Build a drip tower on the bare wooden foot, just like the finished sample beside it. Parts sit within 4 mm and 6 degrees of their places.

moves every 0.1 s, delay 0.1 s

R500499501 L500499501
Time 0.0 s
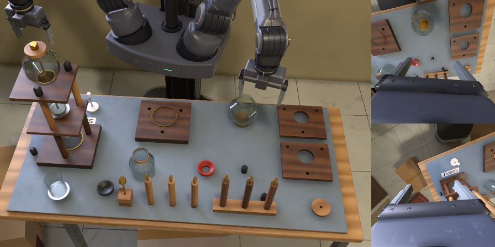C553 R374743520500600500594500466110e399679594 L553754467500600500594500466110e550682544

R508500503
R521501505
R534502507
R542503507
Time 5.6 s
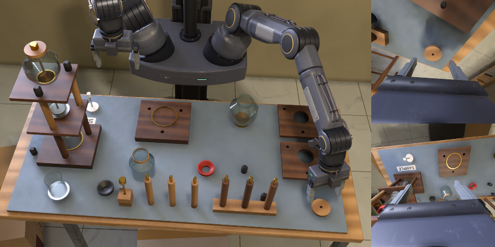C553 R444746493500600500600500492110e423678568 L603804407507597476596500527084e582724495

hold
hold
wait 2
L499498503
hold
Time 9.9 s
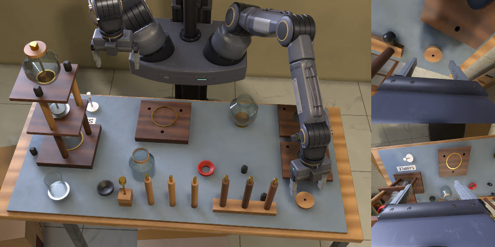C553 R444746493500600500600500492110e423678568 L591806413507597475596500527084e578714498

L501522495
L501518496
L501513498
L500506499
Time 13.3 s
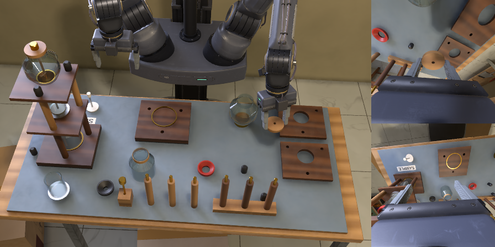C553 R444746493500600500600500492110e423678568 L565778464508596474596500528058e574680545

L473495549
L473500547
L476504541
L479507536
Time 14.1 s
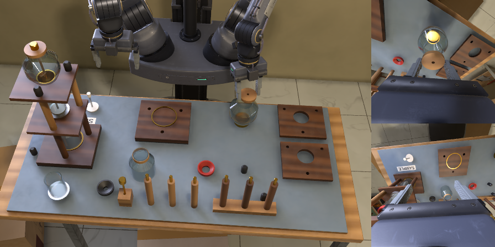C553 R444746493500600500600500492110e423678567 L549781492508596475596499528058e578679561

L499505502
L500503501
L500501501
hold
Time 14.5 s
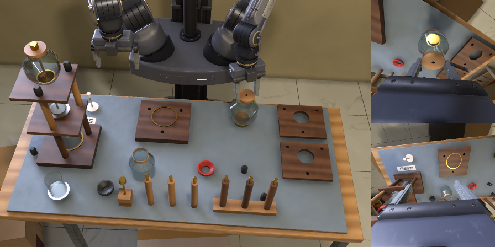C553 R444746493500600500600500492110e423678568 L549783492508596475596499528058e578679559

hold
L499502501
L499504501
L499504502
L500503501
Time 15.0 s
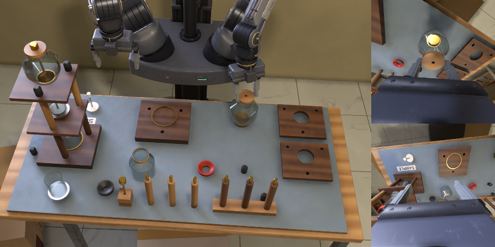C553 R444746493500600500600500492110e423678568 L549784492508596475596499528058e577679559

L500504501
L500504501
L500504501
L500505501
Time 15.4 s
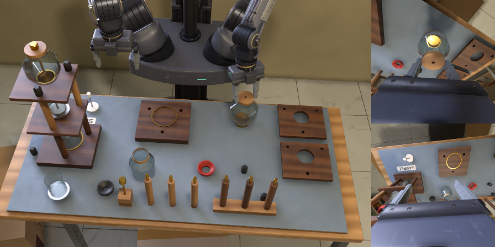C553 R444746493500600500600500492110e423678568 L548785492508596475596499528058e577678557

hold
hold
hold
L501503501500500501512
hold
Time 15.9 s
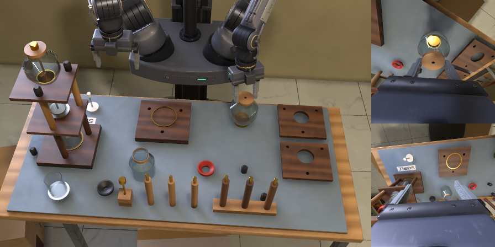C553 R444746493500600500600500492110e423678568 L548786492508596475596499528058e576678557

hold
hold
hold
hold
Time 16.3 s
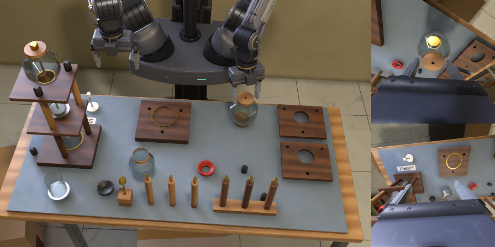C553 R444746493500600500600500492110e423678568 L549787492507597475596500528070e576679556

L500497502503500500500
L500495502507500501500
L499493502510500503500
L499491502512500504500
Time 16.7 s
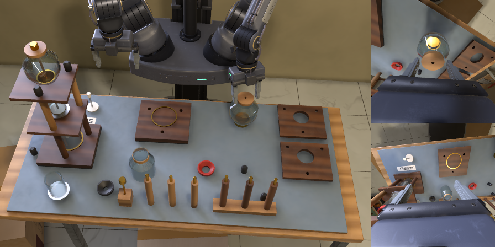C553 R444746493500600500600500492110e423678568 L549786492507598479596499528070e576679556

L499490502513500504500
L499492502512501504500
L500494502508500503500
L500497502504500501500
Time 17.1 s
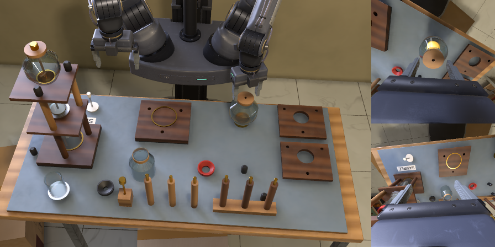C553 R444746493500600500600500492110e423678568 L548783493501600496596500527070e575679553

hold
hold
hold
L500500501500500500460
L500499501500500500460
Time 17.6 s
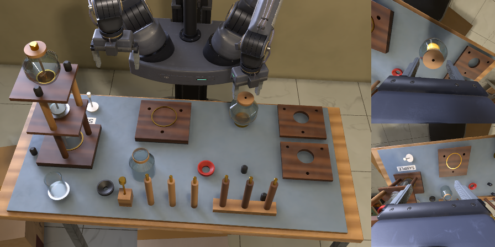C553 R444746493500600500600500492110e423678568 L548782493500600500596500527070e575679552

L501499501499500500460
L501499501499500500460
L500500501500500500469
hold
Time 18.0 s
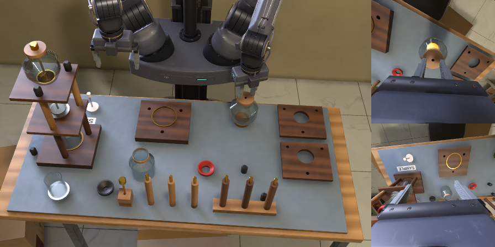C553 R444746493500600500600500492110e423678568 L548782493500600500596500527030e575679552

hold
hold
hold
hold
L500501501
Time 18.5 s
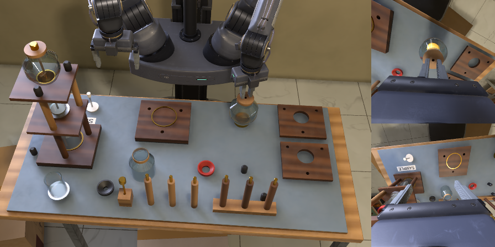C553 R444746493500600500600500492110e423678568 L548782493500600500596500527018e575679552

L500505501
L501508501
L501510501
L500509501
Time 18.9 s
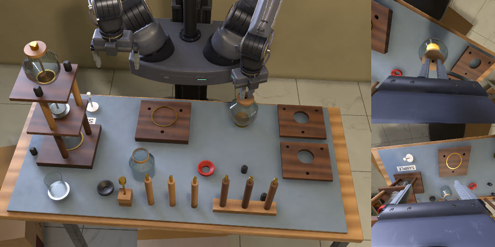C553 R444746493500600500600500492110e423678568 L548785493500600500596500527018e575679550

L500510502
L500511502
hold
hold
R501503486499501500460 L500496502
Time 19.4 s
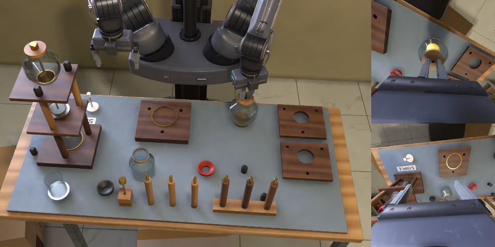C553 R444746493500600500600500492110e423678567 L548785493500600500596500527018e574679549

R502507470498501500460 L502481503
R502511457496502500460 L510468508
R503512452495503501500 L521465517
R503513449494504501460 L533474526500503500500
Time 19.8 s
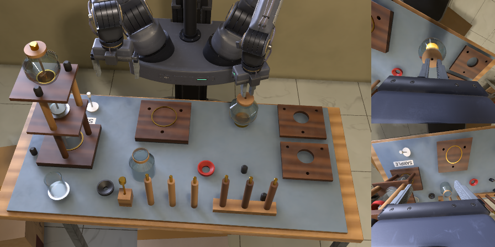C553 R444749479500600497600500490095e428679555 L551777495500600500596500527018e578679560

R504512447494504501461 L542487531500507500500
R504512446494504501500 L546499533500511500500
R505512445494503501500 L546507534500512500500
R505513447494503500500 L543513534500512499500
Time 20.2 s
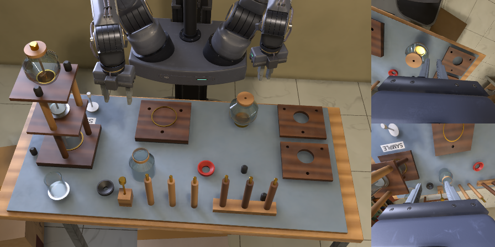C553 R446754460498600491599500485052e432682541 L566772506499600499598501519018e582681576

R505515446494503500500 L542516535500512499500
R504516448494504501500 L539517535500512499500
R504518449494504501500 L538518535501511499500
R503519453494503501500 L534516532501508499500
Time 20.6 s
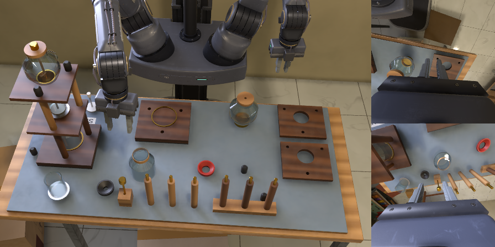C553 R449761435496598483598500480048e440693520 L585779522499600499600501499018e580685593

R502520458494503501500 L529514527500505499500
R502520466495503501500 L523511522500503499500
R501519474496502501500 L517508517
R499517484497501501500 L509504510
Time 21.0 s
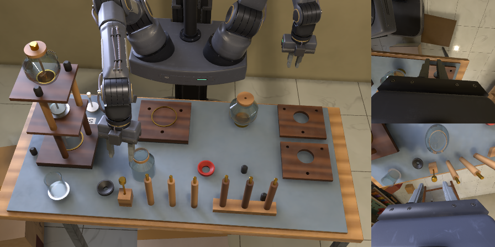C553 R450769419494597477597500476048e444703509 L596785532500600500600500492018e578686598

R498514493 L503501504
R499508499 L500500501
hold
hold
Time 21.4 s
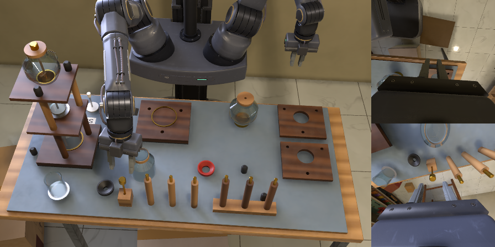C553 R450775416494597475597500476048e445705507 L597786534500600500600500492018e578686598

R499499501
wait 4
L499499501
hold
hold
hold
R499509499
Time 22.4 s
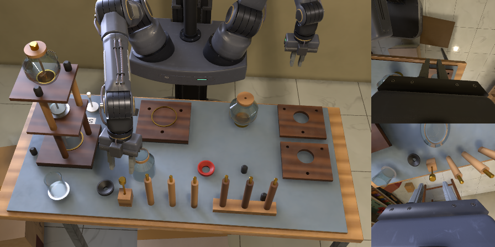C553 R450775415494597475597500476048e444705507 L597786534500600500600500492018e578686598

R497519497
R497524496
R497521495
R498518496
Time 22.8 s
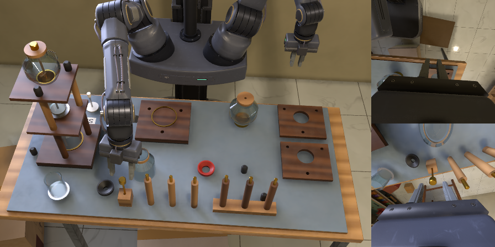C553 R449782414494597475597500476048e444707505 L597786533500600500600500492018e578686598

R498513498
R499506500
hold
R500499501
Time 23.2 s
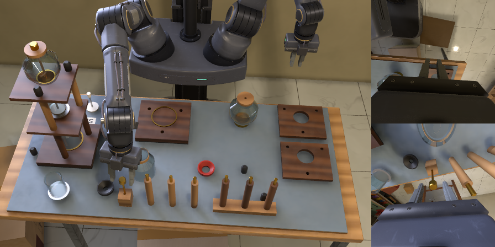C553 R449787413494597475597500476048e444710503 L597786534500600500600500492018e578686598

hold
R500500501500501500460
R499499501500501500460
R499499501500500500460
hold
R500499501500500500460
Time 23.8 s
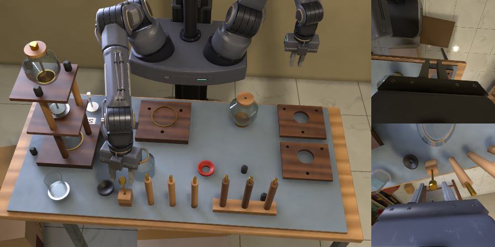C553 R449787413493597475597500475030e445710503 L597786534500600500600500492018e578686598

R500499501500500500470
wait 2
R500498501
R500490501
R499480501
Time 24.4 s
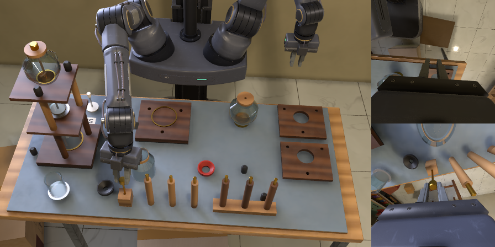C553 R449787413493597475597501475021e445710503 L597786533500600500600500492018e578686598

R499466501
R502459502
R514457509
R526462517
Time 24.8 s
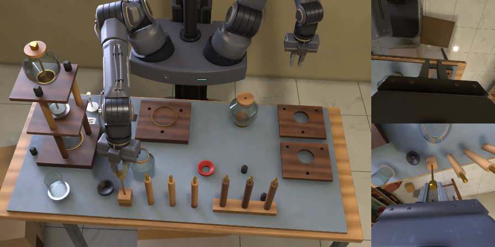C553 R450773413493597475597500475021e446706506 L597786534500600500600500492018e578686598

R535467523
R538471526
R540474529500499500500
R541475530500498499500
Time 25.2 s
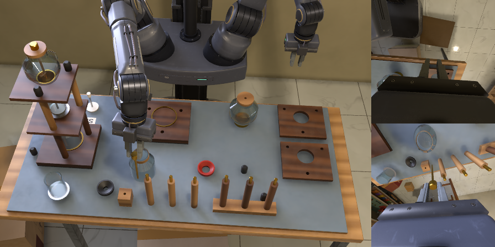C553 R464760422493597475597500475021e451696515 L597786534500600500600500492018e578686598

R542477531500497499500
R541479532500497500500
R541481533501497500500
R541482534
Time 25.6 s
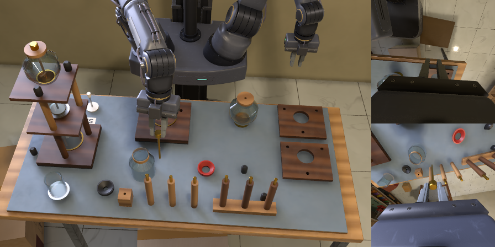C553 R481751435494596474598500479021e456689524 L597786534500600500600500492018e578686597

R541485534500498500500
R541487535500497500500
R541490536
R541492536500498499500
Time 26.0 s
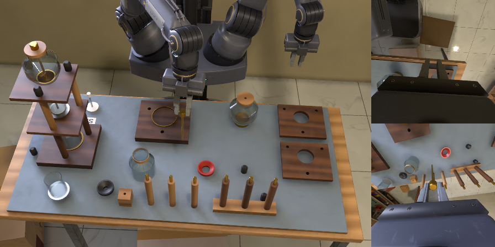C553 R496746447495597475598500482021e460686530 L597786533500600500600500492018e578686597

R541495538500497500500
R541496537501497500500
R541498537501497500500
R540500536
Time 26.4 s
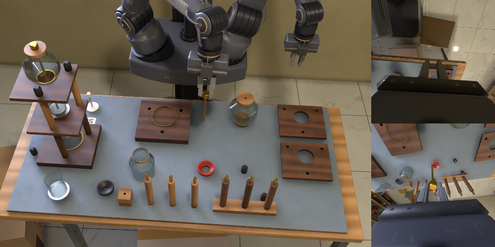C553 R516743464496597475599500486021e467683538 L597786534500600500600500492018e578686597

R541502538500498499500
R541503537500497499500
R539505535500497500500
R535506531500498500500
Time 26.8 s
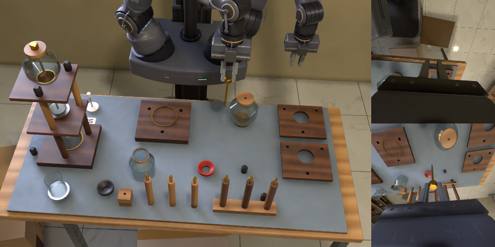C553 R531744478497597475599500489021e472683542 L597786534500600500600500492018e578686597

R531506528500498500500
R525505523
R518505518501499499500
R513506513501499499500
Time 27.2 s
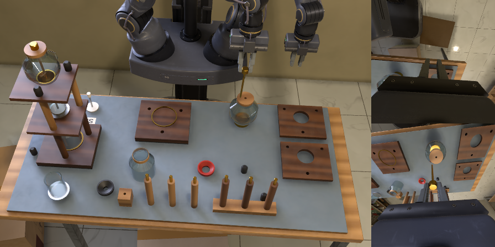C553 R544747489498597475600500492021e479684545 L597786534500600500600500492018e578686597

R507506507
R502506503
R499504501
hold
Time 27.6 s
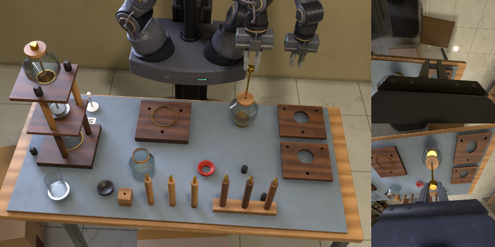C553 R548750493498597476600500493021e481685546 L597786534500600500600500492018e578686597

R499500500
hold
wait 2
R498502501
R498505500
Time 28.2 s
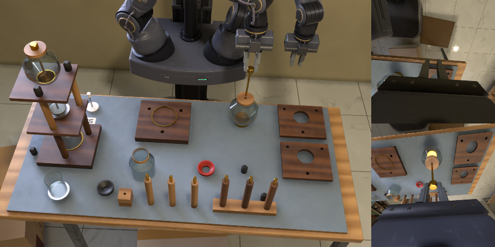C553 R548751493499597476600500493021e481685546 L597786534500600500600500492018e578686597

R498505500500500499500
R498504500
R499503501
R499504501
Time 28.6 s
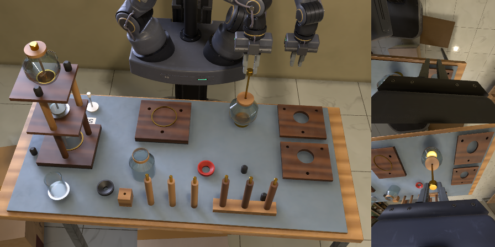C553 R548753492499597476600499493021e481685545 L597786534500600500600500492018e578686597

R499509501
R499514501
R499519501
R499522501
